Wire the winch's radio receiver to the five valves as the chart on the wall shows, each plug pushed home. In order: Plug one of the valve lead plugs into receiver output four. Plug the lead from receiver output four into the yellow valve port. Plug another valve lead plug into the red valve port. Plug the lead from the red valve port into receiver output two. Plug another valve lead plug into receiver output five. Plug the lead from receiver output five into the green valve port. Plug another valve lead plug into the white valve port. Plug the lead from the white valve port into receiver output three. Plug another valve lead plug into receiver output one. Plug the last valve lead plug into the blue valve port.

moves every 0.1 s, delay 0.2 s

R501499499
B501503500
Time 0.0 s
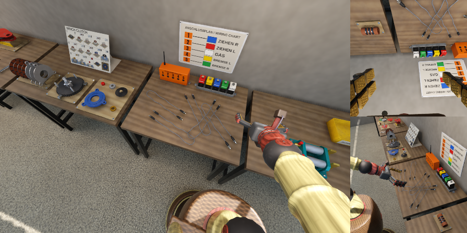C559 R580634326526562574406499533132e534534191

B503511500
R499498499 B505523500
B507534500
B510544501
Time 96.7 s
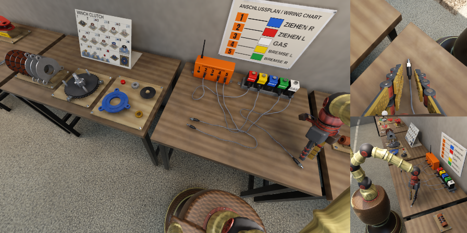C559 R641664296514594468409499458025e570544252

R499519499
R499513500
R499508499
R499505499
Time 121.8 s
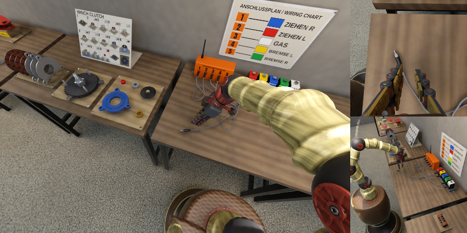C559 R524659340467594508527501596025e546538245

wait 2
R501498499
hold
R499498498500499500500
R496498497500496500500
R492498495500492500500
R487499492501488501500
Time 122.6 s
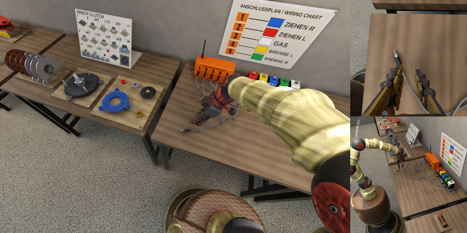C559 R524659340467594508527501596025e546538245

R485499491501485501500
R485498490500484500500
R488498492500487500500
R492498495500491500500
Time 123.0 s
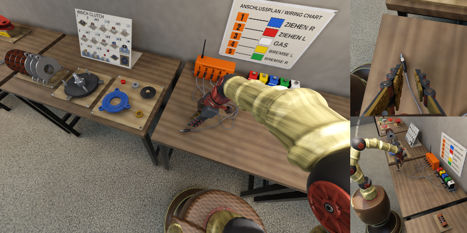C559 R518659338465594503510501599025e545538246

R496498497500495500500
R499498498
hold
hold
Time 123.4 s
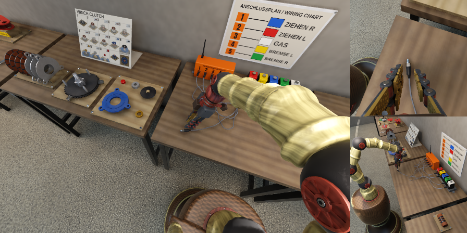C559 R514659336466594498495501600025e544538247

hold
R500502499500499500500
R500507499
R500516499500499500500
R500522499500499501500
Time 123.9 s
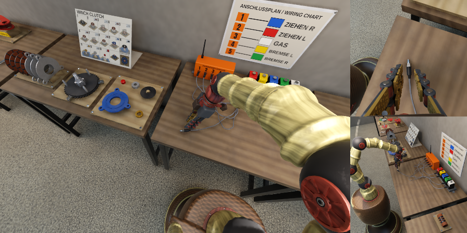C559 R514659336466594497495501600025e544539248

R500525499500499501500
R501524499
R501519498
R500513498
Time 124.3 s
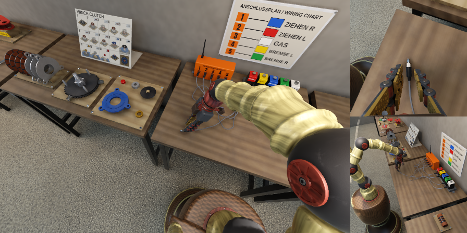C559 R514668336465594496493501600025e544541253

R500507499
R501505499
R501502499
R501501499500499499475
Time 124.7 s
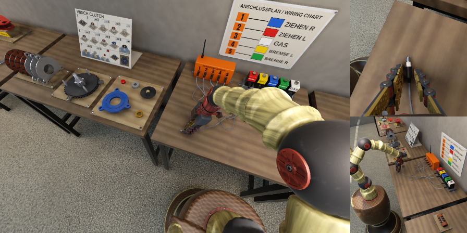C559 R514675336465594496493501600025e544544256

Re499508497
R501501499500500500500
Re500506497
hold
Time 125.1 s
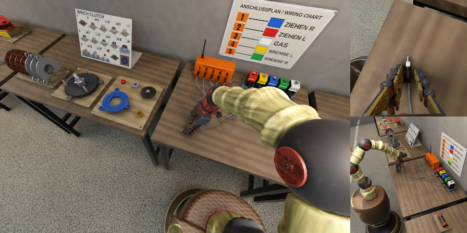C559 R514676336466594496492502600025e544544257

hold
hold
R500500499
hold
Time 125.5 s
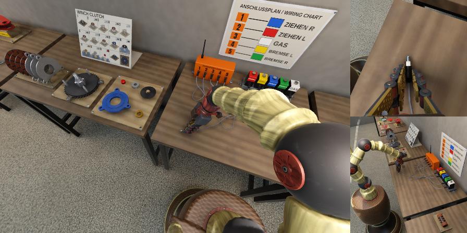C559 R514676336466594496493502600014e544545257

hold
hold
hold
R500495499
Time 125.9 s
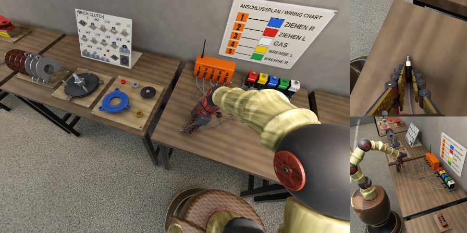C559 R514676336466594496493502600013e544545256

R500489499501501500500
R501477499501504501500
R503468499500508501500
R509464502500513501500
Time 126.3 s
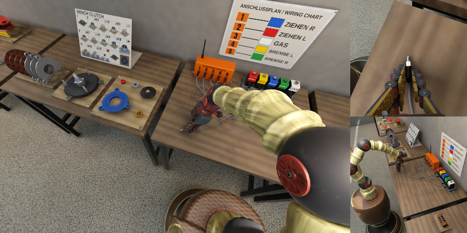C559 R514673335466594497494501600012e544544254

R517467506500517502500
R527474509500518502500
R536482513500519502500
R541490515500519502500
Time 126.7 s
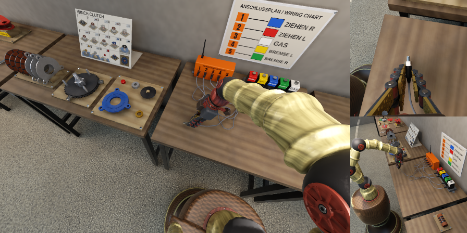C559 R519660338464593505515501599012e545540246

R543496516501519502500
R544498516502519501500
R545498516502518501500
R544498516501519501500
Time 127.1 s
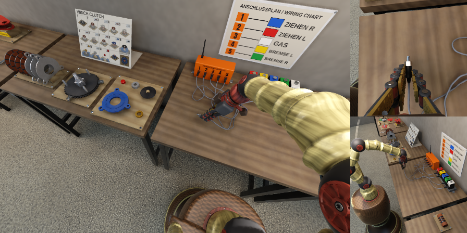C559 R537656345463591516543501590012e548539244

R544499516501519501500
R544499517502519501500
R545498516502519500500
R545498516501519500500
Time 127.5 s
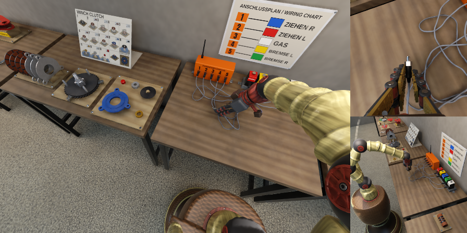C559 R556656352467590527566502575012e552540246

R544498516501519499500
R544498516500519499500
R544498516500519499500
R545498516499519499500
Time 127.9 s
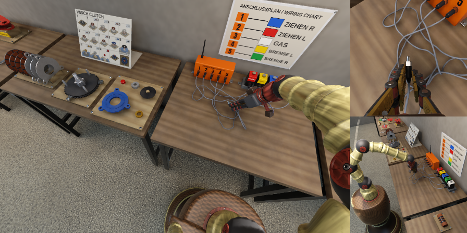C559 R575656360476590537585501553012e556540250

R545499516499519498500
R545498516499519498500
R544498516498519499500
R544498515498519499500
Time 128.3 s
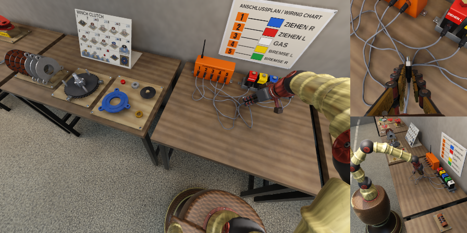C559 R595656367487591540596501527012e561542256

R544499516498519499500
R544499516497519499500
R543501517497519499500
R539505518497518499500
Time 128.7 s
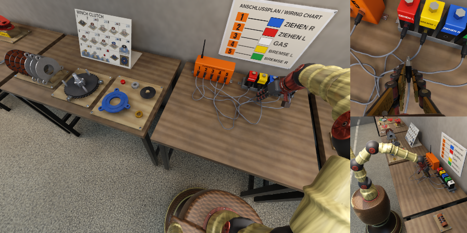C559 R614656374499592538600502499012e568544264

R533509518498516500500
R523513516499512500500
R513515513499507499500
R505511509500503499500
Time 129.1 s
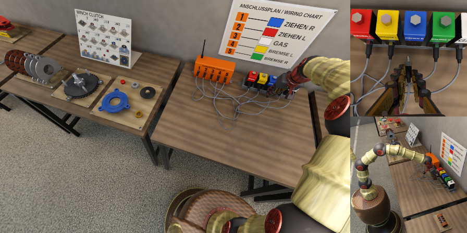C559 R630660382508594533596501474012e575550275

R501506505
R499502502
R499500500
hold
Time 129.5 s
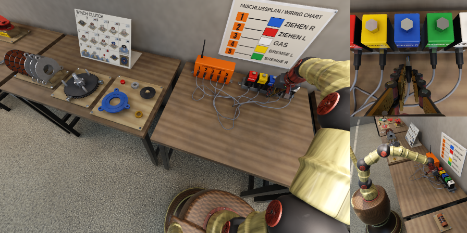C559 R633665385510594532595501469012e578554280

hold
hold
hold
hold
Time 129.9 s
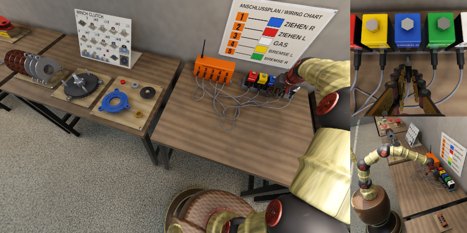C559 R633665386510594532595501470012e578554280

R499498499
hold
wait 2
R501498502499502500500
R503497505498503501500
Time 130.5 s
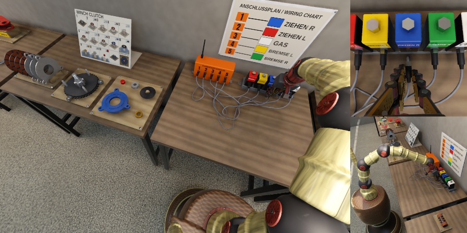C559 R632665386510594532595501470012e578554280

R503498507
R502499506
R502498505
R502497505
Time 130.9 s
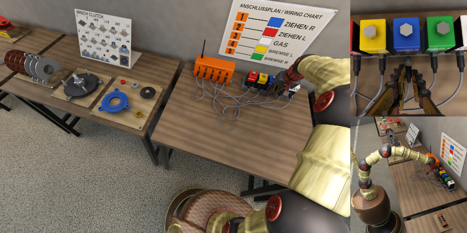C559 R633665388510595530594501467012e579556283

R502498505
R502498506
R503497508502500499500
R503496509503500499500
